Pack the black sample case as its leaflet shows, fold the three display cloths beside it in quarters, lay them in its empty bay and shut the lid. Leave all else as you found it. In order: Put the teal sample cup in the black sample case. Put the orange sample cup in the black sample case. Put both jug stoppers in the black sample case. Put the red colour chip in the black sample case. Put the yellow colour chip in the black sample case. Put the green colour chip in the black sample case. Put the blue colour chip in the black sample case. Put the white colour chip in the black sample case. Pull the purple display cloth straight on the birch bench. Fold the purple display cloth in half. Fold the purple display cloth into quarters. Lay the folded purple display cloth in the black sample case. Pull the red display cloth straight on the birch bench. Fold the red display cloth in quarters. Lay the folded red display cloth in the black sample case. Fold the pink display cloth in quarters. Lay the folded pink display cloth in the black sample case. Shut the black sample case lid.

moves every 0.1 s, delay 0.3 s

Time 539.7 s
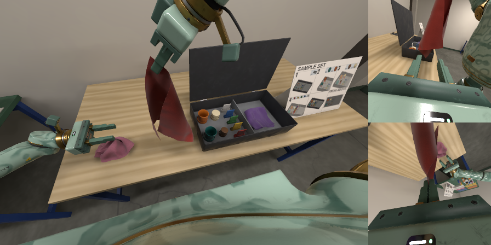C555 R485541315443580518470500405002e588492303 L438597307598503521521500402040e370564232 E486555

hold
hold
hold
hold
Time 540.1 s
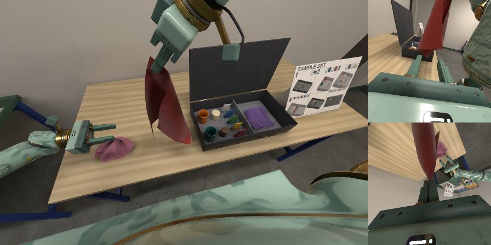C555 R485541315443580518470500405002e588492303 L438597307598503521521500402040e370564232 E486555

hold
hold
hold
hold
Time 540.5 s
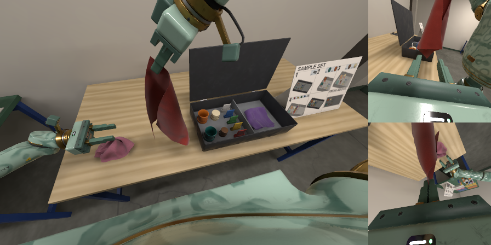C555 R485541315443580518470500405002e588492303 L438597307598503521521500402040e370564232 E486555

hold
hold
hold
hold
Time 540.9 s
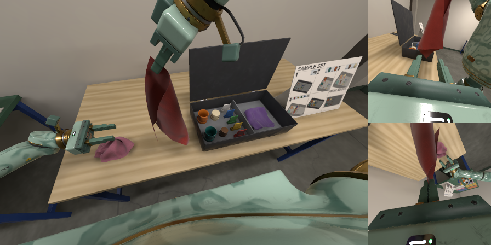C555 R485541315443580518470500405002e588492303 L438597307598503521521500402040e370564232 E486555

hold
hold
hold
hold
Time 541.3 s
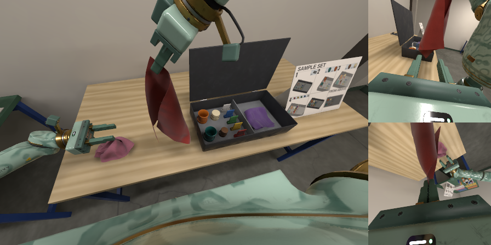C555 R485541315443580518470500405002e588492303 L438597307598503521521500402040e370564232 E486555

hold
hold
hold
hold
